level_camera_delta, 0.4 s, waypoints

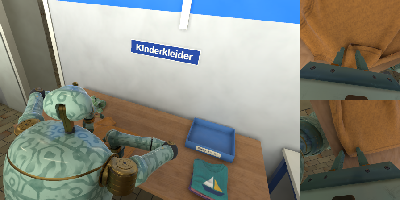R -140 839 683, 3 100 9, 41 -9 91, 37. L -353 837 900, 0 100 0, 27 0 -96, 35. Base. Camera 1665, 3 51 86, 100 -6 0

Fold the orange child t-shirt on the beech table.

R500512500500500500500 L500509500500500500500 B500500500
